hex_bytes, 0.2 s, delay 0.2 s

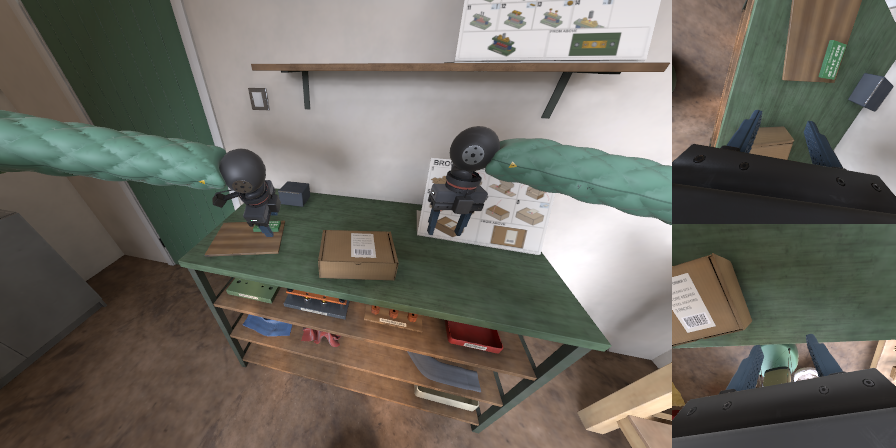R 283 352 467, 0 100 0, 100 0 -5, 60. L -185 366 522, 2 91 42, 4 -42 91, 60. Base. Head 3 35. Camera 558, 0 58 81, 100 0 0

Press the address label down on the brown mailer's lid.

8027FB80580080080073A807802804800800800749800800800800800
